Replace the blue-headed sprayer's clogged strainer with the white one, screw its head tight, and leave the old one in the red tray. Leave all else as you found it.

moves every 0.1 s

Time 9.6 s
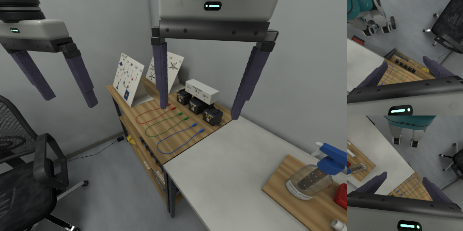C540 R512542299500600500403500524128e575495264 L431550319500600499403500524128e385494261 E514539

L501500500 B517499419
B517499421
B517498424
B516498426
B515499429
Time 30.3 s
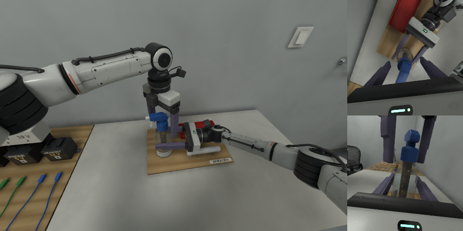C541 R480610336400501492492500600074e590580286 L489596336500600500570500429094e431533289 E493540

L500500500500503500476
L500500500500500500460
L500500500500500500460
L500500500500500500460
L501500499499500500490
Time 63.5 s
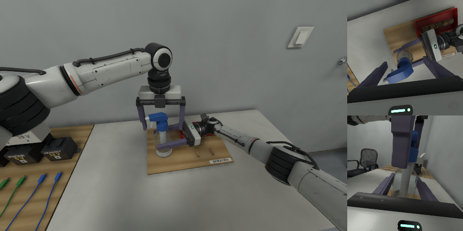C541 R480610334404500471471500596074e575583290 L488596337500600500599500513128e431534289 E493540

L500500499500447499500e499496500
L500500500500447500500
L500500500500448500500
L500501500500448500500
L499500500500447500500e500499500
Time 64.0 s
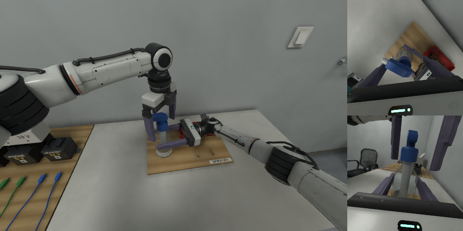C541 R480610334404500471471500596074e575583290 L488596337500600500550500586128e431533289 E493540

L500500500500447499500
L500500500500448499500e500496500
L500501500499448500500
R500500500 L500500500500447500500
L500500500500447500500e499498499
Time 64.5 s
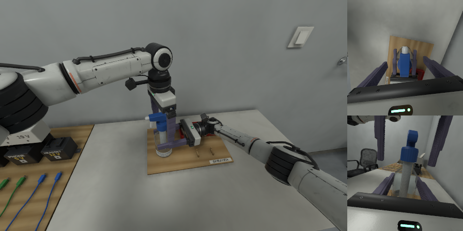C541 R480610334404500471471500596074e575583290 L488596337500600500444500583128e431532289 E493540

L500499500500448499500
L500499500500448499500e500495500
L500500500500447500500
L500500500500447500500
L500501500500448500500
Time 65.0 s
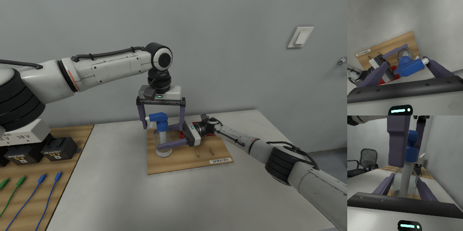C541 R480610334404500471471500596074e575583290 L488596337500600500400500496128e431531289 E493540

L500501499500448499500e500496500
L500500499500447499500
L500499500500447500500
L500500500499448500500
L500500500500448499460e499494499
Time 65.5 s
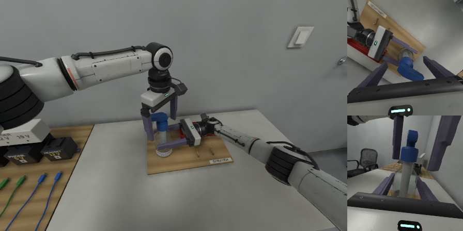C541 R480610334404500471471500596074e575583290 L488596337499600500443500418128e432529288 E493540

L500500500500447499460
L500500500500451500460
L500501500500470500500
hold
L499499501500499500460
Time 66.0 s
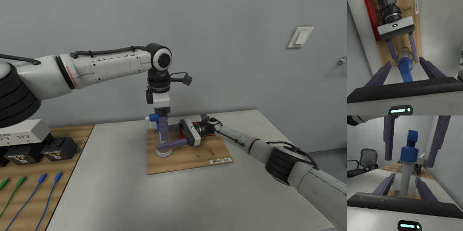C541 R480610334404500471471500596074e575583290 L488596337500600500517500401090e431528288 E493540

L500500500500500500460
L501500500500500500460
L500500500500500500460
L500500501500500500490
L500500501501500500490
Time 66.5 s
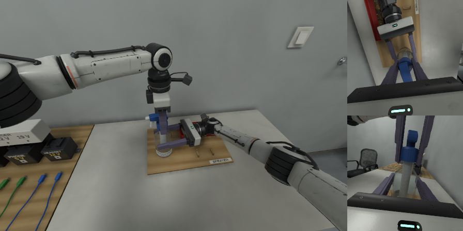C541 R480610334404500471471500596074e575583290 L488596336500600499517499401044e431528288 E493540

L500500501501500500490
hold
R500500499500500500500
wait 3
L500500501500523500500
L500500501500546500500e500501500
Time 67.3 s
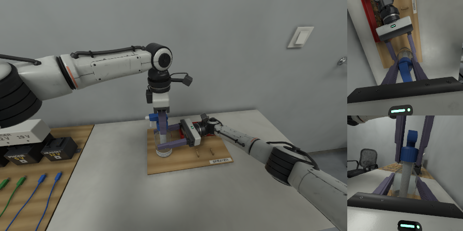C541 R480610334404500471471500596074e575583290 L488596336500600499503499400044e431529288 E493540

L500500501501553500500
R500500499 L500500501501553500500
L500500502501553500500
L500500502501553500500e499501500
L500500502501554500500
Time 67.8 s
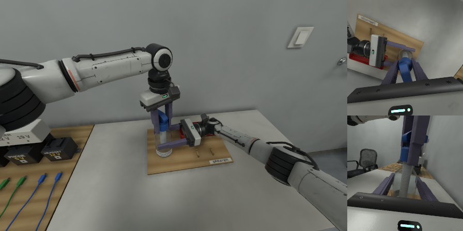C541 R481610334404500472472501596074e575583290 L488597336500600499423499436044e431530289 E493540

L500500502501554499500
L500500502501553499500
L501500502501553499500e499500500
L501500502501554499500
L502500502501554499500
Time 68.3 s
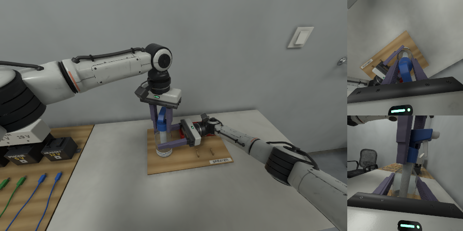C541 R481610334404500472472501596074e575583290 L488597336499600499409500542044e431531289 E493540

L502500502501553499500
L502500501501553499500e500501501
L502500501500554499500
L502500501500554499500
L502500501500554499500e500501500
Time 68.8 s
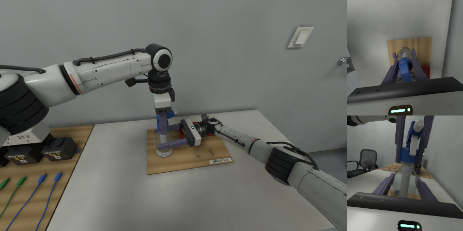C541 R481610334404499472472501596074e575583290 L488597337499600500477500597044e431533289 E493540

L502500500500554499500
L502500500500554499500
L502500500500554499500
L502500500500553500500e499500499
L502500499500553500500
